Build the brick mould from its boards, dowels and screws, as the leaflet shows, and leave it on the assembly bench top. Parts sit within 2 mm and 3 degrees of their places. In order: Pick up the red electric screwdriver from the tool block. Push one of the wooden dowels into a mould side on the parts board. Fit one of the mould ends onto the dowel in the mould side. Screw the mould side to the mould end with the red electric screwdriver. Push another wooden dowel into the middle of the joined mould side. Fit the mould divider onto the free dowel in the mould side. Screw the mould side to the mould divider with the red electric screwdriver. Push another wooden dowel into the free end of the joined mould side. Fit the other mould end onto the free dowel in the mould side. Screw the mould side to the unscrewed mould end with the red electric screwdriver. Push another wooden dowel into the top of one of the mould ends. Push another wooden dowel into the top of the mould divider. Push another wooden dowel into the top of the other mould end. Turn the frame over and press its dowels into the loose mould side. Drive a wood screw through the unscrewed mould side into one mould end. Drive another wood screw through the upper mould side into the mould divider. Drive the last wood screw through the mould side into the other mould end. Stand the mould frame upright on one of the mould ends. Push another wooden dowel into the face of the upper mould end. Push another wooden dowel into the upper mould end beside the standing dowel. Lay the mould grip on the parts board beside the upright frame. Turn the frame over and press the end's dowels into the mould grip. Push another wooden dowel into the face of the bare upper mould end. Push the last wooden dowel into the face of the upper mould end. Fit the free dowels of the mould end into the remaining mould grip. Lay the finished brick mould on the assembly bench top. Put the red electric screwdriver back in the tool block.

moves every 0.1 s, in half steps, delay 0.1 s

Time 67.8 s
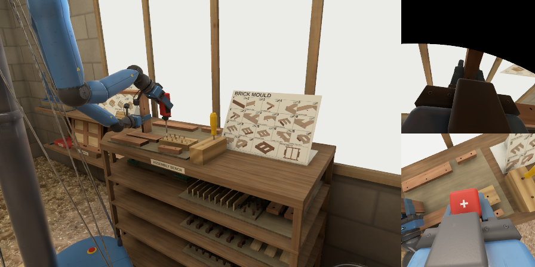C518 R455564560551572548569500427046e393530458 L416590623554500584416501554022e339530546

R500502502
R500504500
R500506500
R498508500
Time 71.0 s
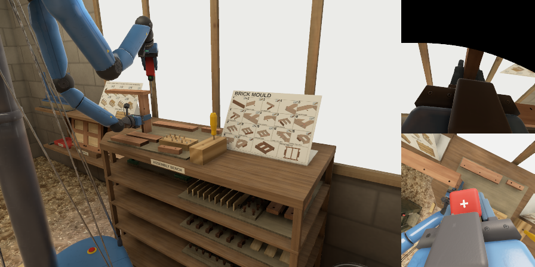C518 R428518597489586550599502517046e410511504 L416590623554500584416501554022e339530546

R447450548507440508500
R447450548510440508500
R447448548512440509500
R449450546516442510500
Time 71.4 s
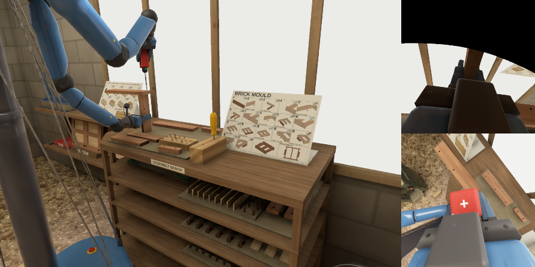C518 R416508607462581544580505560046e414499516 L416590623554500584416501554022e339530546

R451454545518446510500
R457464540518454510500
R470494526515468507500
R485522513509482504500
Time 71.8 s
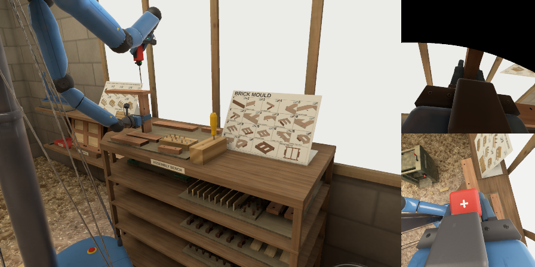C518 R407501616442573537554500584046e416487524 L416590623554500584416501554022e338530546

R495522505
hold
R500500498
hold
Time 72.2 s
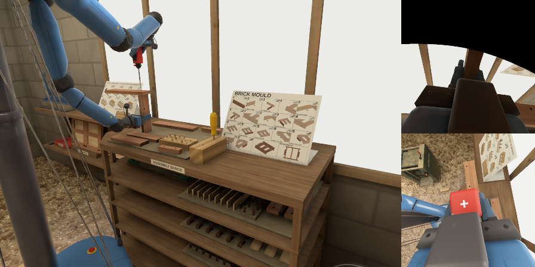C518 R406504616440572537552500585046e416488523 L416590623554500584416501554022e339530546

hold
hold
hold
R498500500
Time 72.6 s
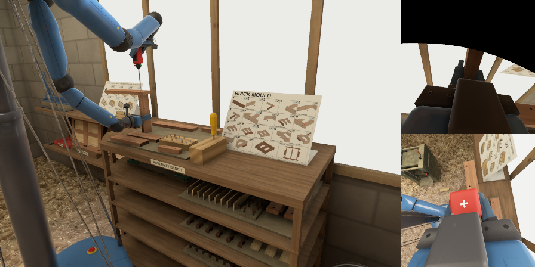C518 R406504617441572537552500585046e416488523 L416590623554500584416501554022e339530546

R494504499
R494506499
R498506500
R500506498
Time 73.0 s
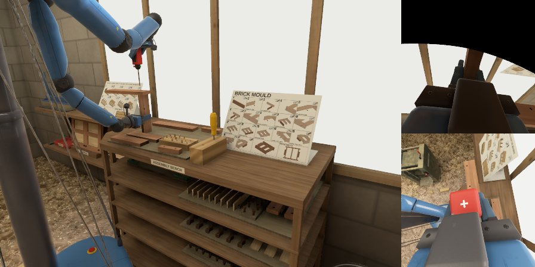C518 R405506616441572536552500585046e415489523 L416590623554500584416501554022e339530546

R500508498
hold
hold
hold
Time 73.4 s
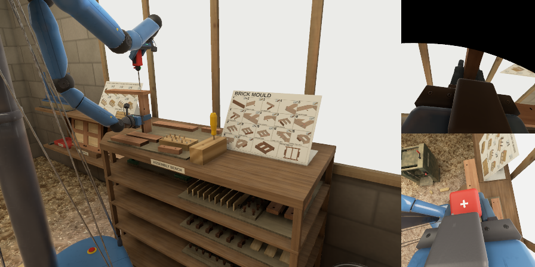C518 R405507616441572537552500585046e415489523 L416590623554500584416501554022e339530546

R500504500
R500512500
R500518498
R500522498
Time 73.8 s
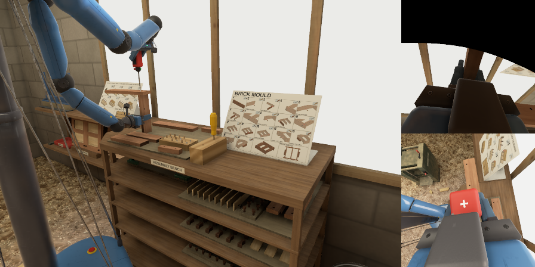C518 R405510616441572537552500585046e415490522 L416590623554500584416501554022e339530546

R500522498
R500520498
R500524498
hold
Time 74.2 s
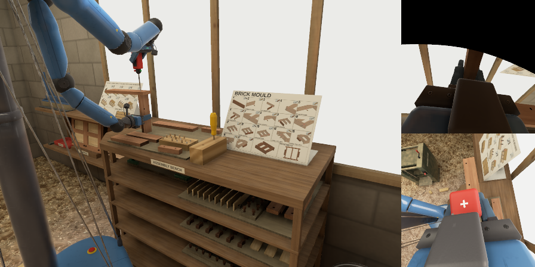C518 R405511616440571537552499586046e415490522 L416590623554500584416500554022e339530546

R498524500
hold
hold
R500524500
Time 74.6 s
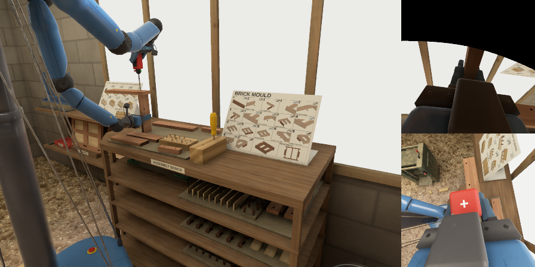C518 R405511616440571537552499586046e415490522 L416590623554501584416501554022e339530546

R500524500
hold
R500524502
R500524502
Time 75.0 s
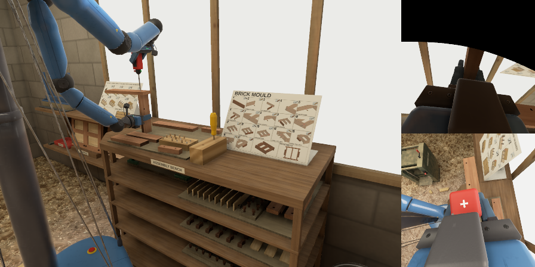C518 R405512616440571537552499586046e415490522 L416590623554501584416500554022e339530546

hold
hold
hold
R500522500
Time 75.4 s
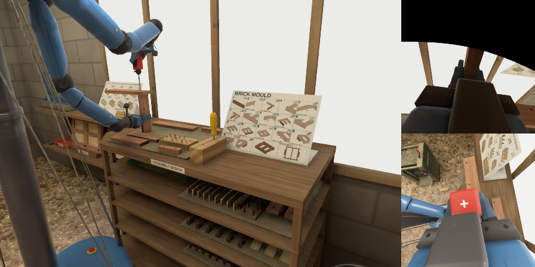C518 R405512616440571537552499586046e415490522 L416590623554501584416501554022e338530546

R498522500
hold
R498522500
R500522500
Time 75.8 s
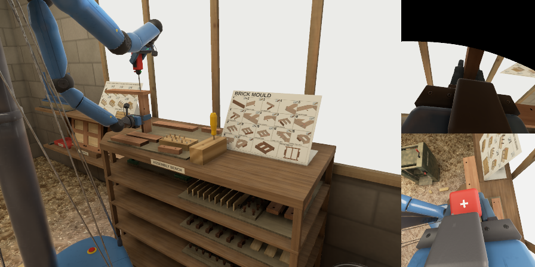C518 R405512616440571537551499586046e415490522 L416590623554500584416501554022e339530546

hold
R500522500
hold
R498522500
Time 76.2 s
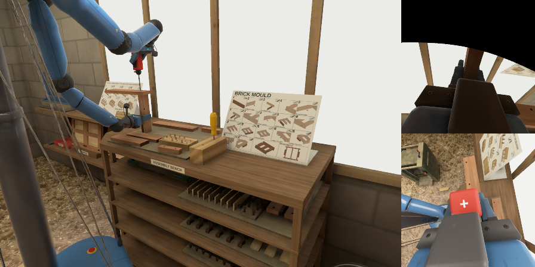C518 R405513616440571537551499586046e415490522 L416590623554500584416500554022e338530546

hold
R500522502
hold
R500522500
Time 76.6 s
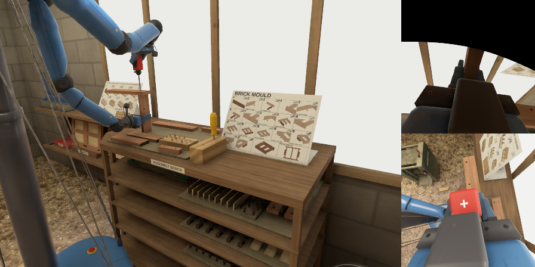C518 R405513616440571536551499586046e415490522 L416590623554500584416500554022e339530546

R500522500
hold
hold
hold
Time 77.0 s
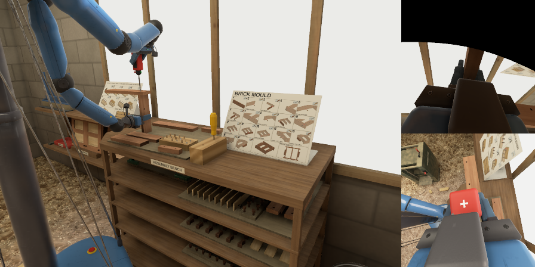C518 R405513616440571536551499586046e415490522 L416590623554500584416500554022e338530546

hold
R500526500
R498530500
hold
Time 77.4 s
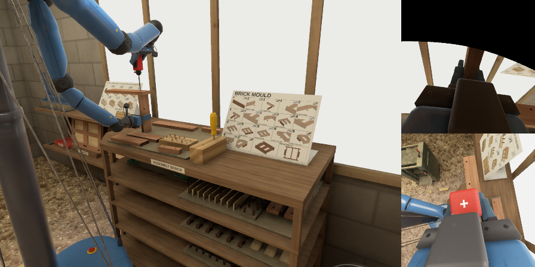C518 R405513616440571536551499586046e415490522 L416590623554500584416500554022e339530546

R500530500
R500530502
R500530502
hold
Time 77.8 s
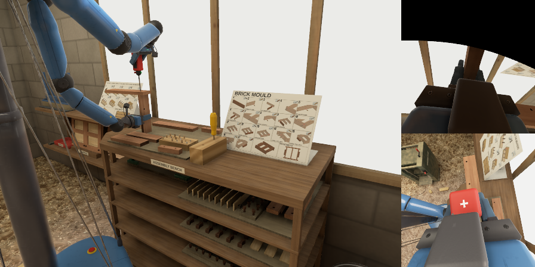C518 R405514616440571536551499586046e415490522 L416590623555501584416500555022e338530546

R500530502
hold
hold
R500530500
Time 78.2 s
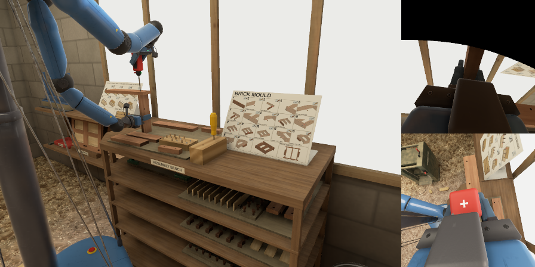C518 R405514616440571536551499586046e415490522 L416590623554501584416500554022e338530546

hold
hold
hold
R498528502
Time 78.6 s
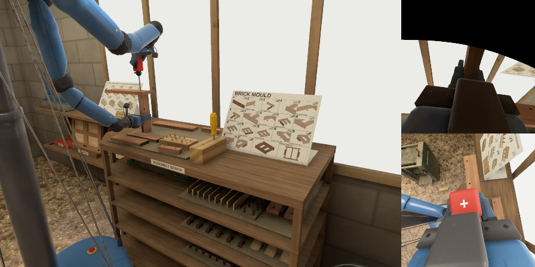C518 R405514616440571536551499586046e415491522 L416590623555501584416500555022e338530546

hold
R500528502
R500528502
hold
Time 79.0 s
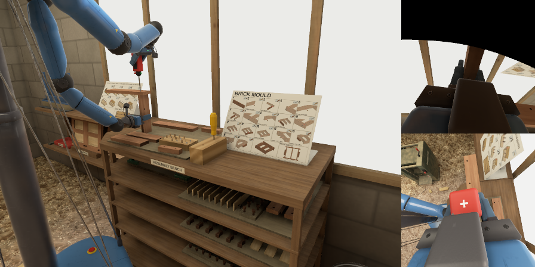C518 R405515616440571536551499586046e415491522 L416590623555501584416500555022e338530545

hold
R500528502
hold
hold
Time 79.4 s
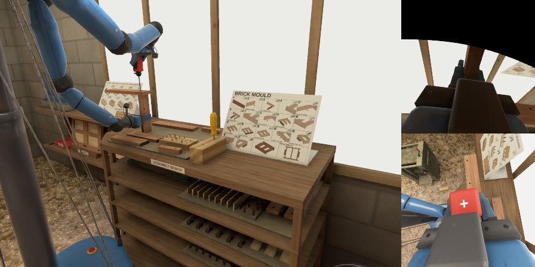C518 R405515616440572536550499586046e415490522 L416590623555501583417500555022e338530545

R500528502
hold
hold
R500530502
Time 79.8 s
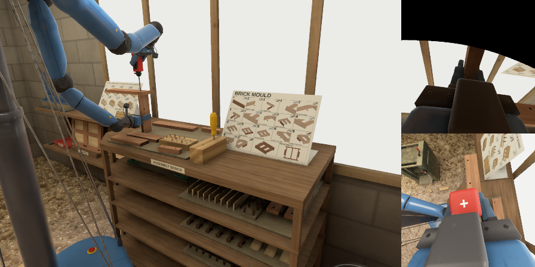C518 R405515616440571536550499586046e415490522 L416590623555501583417500555022e338530545

hold
hold
hold
hold
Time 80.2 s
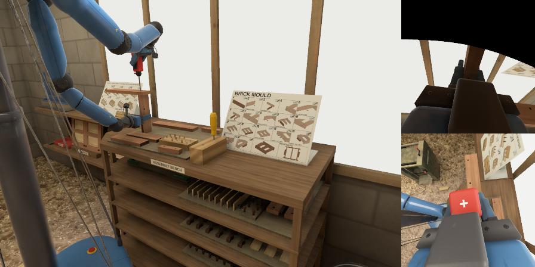C518 R405515616440571536550499587046e415490522 L416590622555501583417500555022e338530545

hold
hold
hold
hold
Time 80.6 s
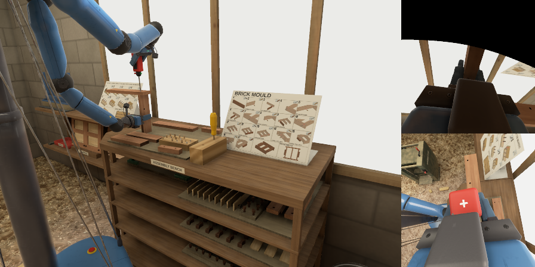C518 R405515616440571536550499586046e415490522 L416590622555501583417500555022e338530545

hold
R500532502
hold
R500534502
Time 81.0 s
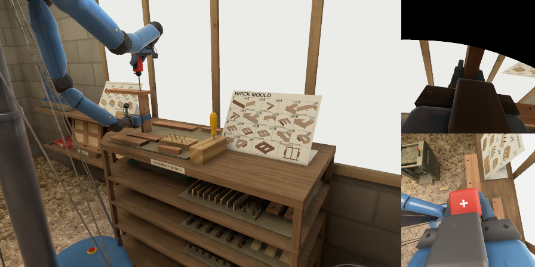C518 R405515616440572536550499587046e415490522 L416590622556501583417500556022e338530545

hold
hold
hold
hold
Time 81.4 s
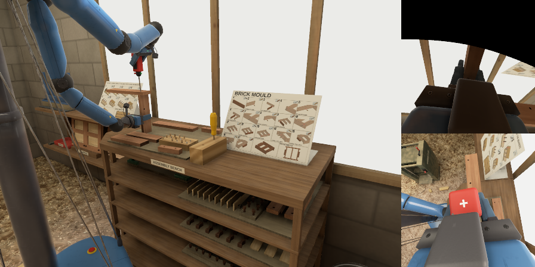C518 R405515616440571536550499587046e415490522 L416590622555501583417500555022e338530545

hold
R500534502
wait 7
R500536502
hold
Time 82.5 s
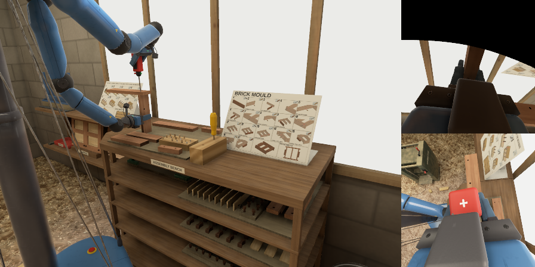C518 R405515616440571536550499586046e415490522 L416590622555500583417500555022e338530546

hold
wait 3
R500516502
R500496502
R502472500
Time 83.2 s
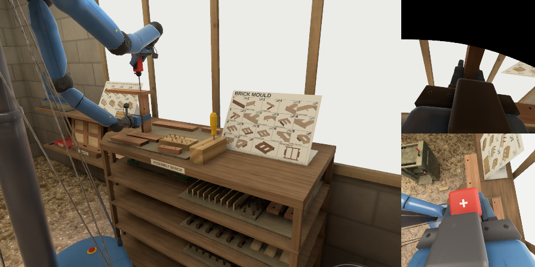C518 R405515616440571537551499586046e415491521 L416590623554500584416500554022e338531545

R508452490498506500500
R528466463495516497500
R551498435491528496500 L500498500
R567518418491536496500 L500476498500502500500
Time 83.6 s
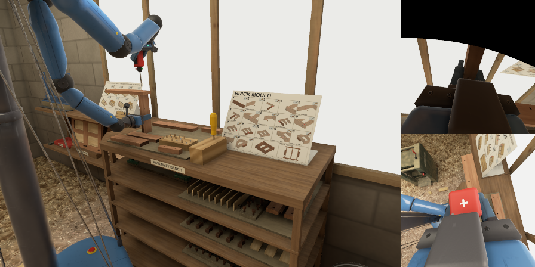C518 R411510609447574541562501578046e416497516 L416590623554500584416501554022e338531545

R574522412491538494500 L500450498495504493500
R575522408491540494500 L500432498485502474500
R573520407493542496500 L498430498474498458500
R573520407495542497500 L498436500472498457500
